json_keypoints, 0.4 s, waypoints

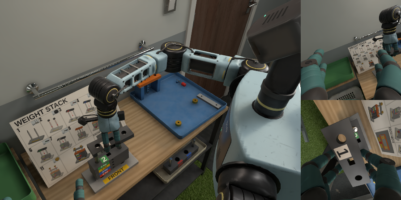R 474 18 239, 0 0 -100, 58 -82 0, 49, tips 18 -39 130, 19 27 131, -19 41 131, -19 -25 131. L 444 323 416, 77 -63 -7, -62 -72 -32, 112, tips 19 66 131, 19 -66 131, -19 -66 131, -19 66 131. Base. Camera 190 451 871, 24 -71 -66, -94 -34 3
{"right": {"points": [474.1, 17.8, 358.9, 453.6, 46.2, 239.0, 493.7, -10.3, 238.8], "thumb": [18.4, -38.9, 130.3], "index": [18.6, 26.6, 130.9], "middle": [-18.6, 40.6, 131.4], "ring": [-18.6, -25.1, 130.7]}, "left": {"points": [351.5, 398.3, 424.5, 403.5, 275.2, 395.1, 484.9, 370.0, 436.6], "thumb": [18.5, 66.1, 131.0], "index": [18.6, -66.1, 131.0], "middle": [-18.6, -66.1, 131.0], "ring": [-18.6, 66.2, 131.0]}, "base": [0.0, 0.0, 0.000]}

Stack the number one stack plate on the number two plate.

{"right": {"points": [503.0, 1.2, 354.5, 485.2, 22.1, 234.5, 520.7, -19.4, 234.4], "thumb": [18.4, -13.2, 125.0], "index": [18.6, -12.0, 111.1], "middle": [-18.6, 0.2, 120.1], "ring": [-18.6, 12.6, 111.1]}, "left": {"points": [350.9, 398.1, 424.9, 402.9, 275.0, 395.2, 484.2, 369.8, 437.1]}, "base": [0.0, 0.2, 0.000]}
